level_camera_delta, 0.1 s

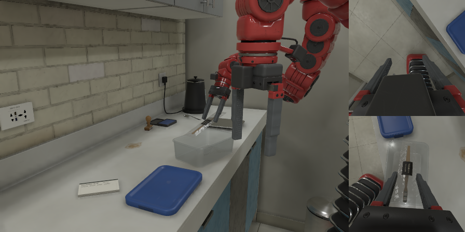R 143 304 1129, -37 86 -36, -71 0 71, 48. L 138 173 484, 0 100 0, -41 0 91, 80. Camera 463, 0 25 97, 100 1 0

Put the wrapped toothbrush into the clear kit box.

R498503499500500500490 L500500500
